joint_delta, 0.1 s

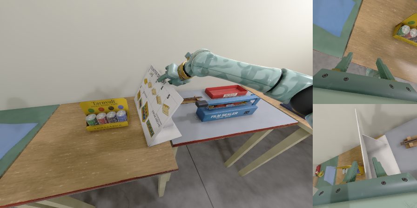R joints 101 37 -86 94 91 -54 -106, 635 -69 1114, 58 53 -62, 24 -83 -50, 44. L joints 124 107 -90 126 131 -123 -104, 333 500 1097, 32 9 -94, 26 -97 -1, 70. Torso joints 316. Base. Camera 161 -4 1362, 77 -4 -64, -5 -100 0

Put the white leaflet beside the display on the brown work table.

R495492499492488506502500 L500500500500500500500500 B500500500
